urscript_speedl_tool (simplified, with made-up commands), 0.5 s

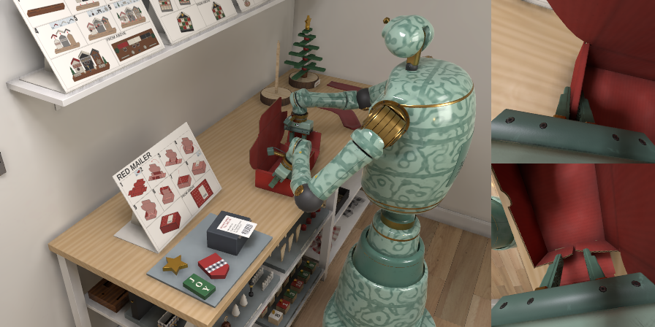R 226 1059 1792, -1 99 -10, -89 3 45, 39. L 116 1104 1584, -43 88 22, 44 -1 90, 11. Base. Camera 1143, 0 54 84, 100 -1 0

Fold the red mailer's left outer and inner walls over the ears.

right: speedl(in_tool([0.000, 0.000, 0.000, 0.00, 0.00, 0.00]), a=5)
right: rq_move(165)
left: speedl(in_tool([-0.016, -0.001, 0.030, -0.01, -0.01, 0.01]), a=5)
left: rq_move(231)
set_base([0.000, 0.000, 0.000])
